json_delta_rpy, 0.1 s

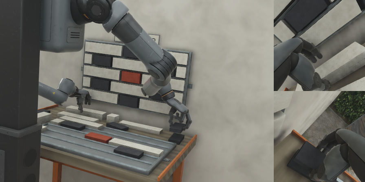R 530 -435 63, 0 0 -100, 2 -100 0, 48, tips 17 13 124, 26 78 125, 6 78 125, -14 42 56. L 580 110 49, 41 2 -91, -91 -4 -41, 57, tips 17 -10 124, 27 -83 125, 6 -83 125, -13 -40 67. Base. Camera -889 -742 489, 92 35 -19, 37 -92 10

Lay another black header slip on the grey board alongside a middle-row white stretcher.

{"right": {"grip": 0.35}, "left": {"position": {"x": 0.8, "y": 0.1, "z": -2.6}}}
